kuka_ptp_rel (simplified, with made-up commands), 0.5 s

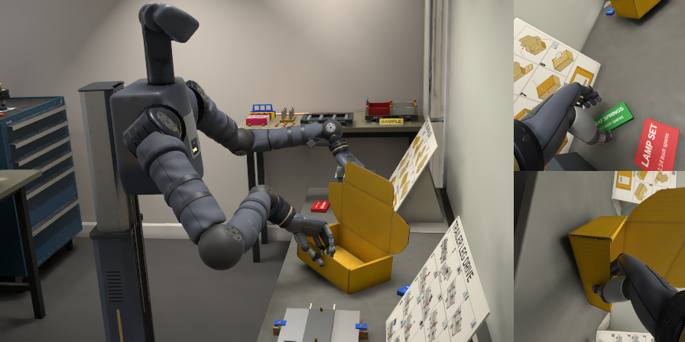R joints 42 42 -80 128 0 -82 24, 453 -138 55, 42 -48 -77, 70 71 -6, 0, tips 16 41 124, 21 54 126, 4 52 125, -13 49 122, -27 50 109. L joints 28 49 -17 79 81 -74 -53, 549 380 59, 0 0 -100, -60 80 0, 64, tips 15 -7 124, 21 -86 125, 4 -86 126, -12 -87 122, -27 -89 109. Torso joints 713. Base. Camera 447 -1646 736, -9 96 -28, 100 8 -6

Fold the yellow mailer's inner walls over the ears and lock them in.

R: PTP_REL {A1 -2.20, A2 -5.55, A3 -4.18, A4 -3.36, A5 -10.53, A6 -6.47, A7 0.08}
L: PTP_REL {A1 0.03, A2 -0.02, A3 0.00, A4 -0.07, A5 0.01, A6 -0.01, A7 -0.05}
L: GRIP(63.9)
